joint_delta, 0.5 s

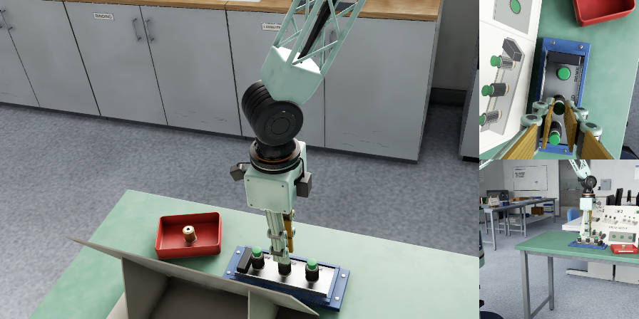R joints -37 52 97 0 31 37, 687 487 97, 0 0 -100, 0 -100 0, 19. Torso joints 224. Camera 435 1161 921, 34 -70 -63, -93 -35 -11

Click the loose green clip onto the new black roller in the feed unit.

R500510499500491500481
